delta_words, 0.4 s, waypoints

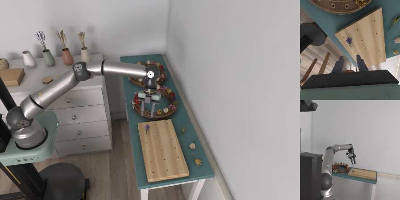R 5 774 750, -8 93 -36, 97 0 -23, 40. Base. Camera 928, 2 67 74, 100 -2 0

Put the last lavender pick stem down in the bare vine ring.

R right 1 down 11 away 2 tipnear 17 tipleft 4 B500500500
